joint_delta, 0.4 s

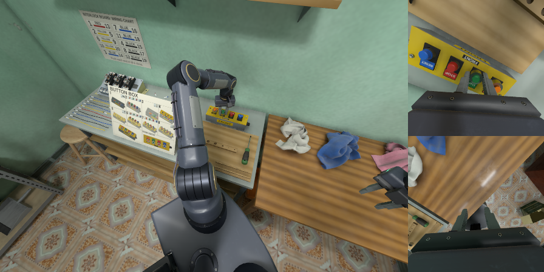R joints -6 37 18 79 -30 75 35, 523 -117 1036, 0 0 -100, -8 -100 0, 39. L joints 62 45 36 74 -47 62 -133, 436 562 858, 0 0 -100, -89 46 0, 29. Torso joints 530. Base. Head 60 55. Camera 9 64 1532, 29 49 -82, 86 -50 0

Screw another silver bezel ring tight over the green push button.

R500499500500500500500500 L525512549503461517216471 B500500500
